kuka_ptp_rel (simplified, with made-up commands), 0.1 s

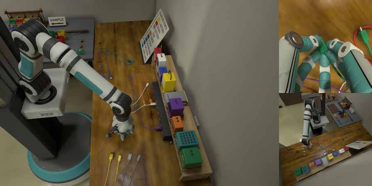R joints 32 21 105 0 55 -113, 494 -271 48, -1 0 -100, 15 99 0, 10, tips 0 -24 147, 13 -3 150, 5 5 146, -5 5 146, -13 -3 149. Torso joints 470. Base. Camera 509 -710 906, 9 62 -78, 99 -13 1

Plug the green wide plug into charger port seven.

PTP_REL {A1 0.00, A2 0.45, A3 0.26, A4 0.00, A5 -0.71, A6 0.00}
GRIP(5.9)
SET_thumb({thumb_x 0.0, thumb_y -2.6, thumb_z 1.7})
SET_index({index_x 3.1, index_y -1.3, index_z 3.7})
SET_middle({middle_x 1.8, middle_y 2.1, middle_z 2.5})
SET_ring({ring_x -1.6, ring_y 2.2, ring_z 2.8})
SET_little({little_x -3.0, little_y -1.0, little_z 3.8})
